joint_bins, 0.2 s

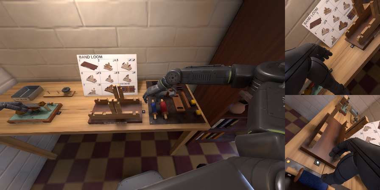R joints 106 57 -118 111 111 -40 -29, 473 -161 108, -2 0 -100, 35 94 -1, 44, tips 13 11 105, 20 68 106, 5 68 105, -9 34 55, -18 33 50. L joints 131 99 -109 122 96 -74 0, 402 381 237, 0 0 -100, -91 42 0, 81, tips 13 10 103, 18 -89 104, 3 -90 105, -11 -90 102, -24 -88 86. Torso joints 698. Base. Head -14 46. Camera 131 -19 541, 67 -17 -72, -25 -97 0

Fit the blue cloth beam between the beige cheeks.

114 131 133 118 138 123 97 138 128 128 128 128 128 128 128 128 128 128 128 128 128 128 128 128 128 128 128 128 128 128 255 128 128 128 128 128 128 128 128 128 128 128 128 128 128 128 128 128 128 128 128 128
